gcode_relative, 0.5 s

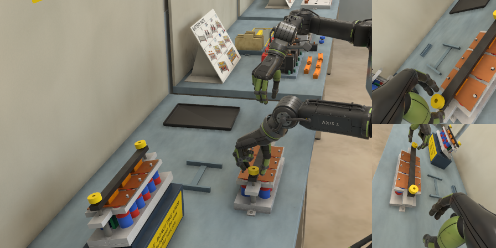R 433 -9 187, -1 -1 -100, 62 78 -1, 38, tips 15 21 124, 24 73 126, 7 73 125, -10 41 66, -22 40 59. L 476 381 132, 1 0 -100, -85 52 -1, 37, tips 15 -20 125, 24 -73 126, 7 -73 125, -10 -41 60, -22 -40 54. Base. Camera 460 1640 822, 14 -90 -40, -99 -14 -4

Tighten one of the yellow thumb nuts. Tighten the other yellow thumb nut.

T1 G91 G1 X0.1 Y108.3 Z-17.0 A0.0 B-0.4 C16.1 S38.1
T2 G91 G1 X0.7 Y-0.1 Z17.4 A-0.2 B0.1 C10.0 S38.3
T2 M100 (ring) 0.1 -0.2 1.0
T2 M100 (little) -0.7 -0.2 1.0
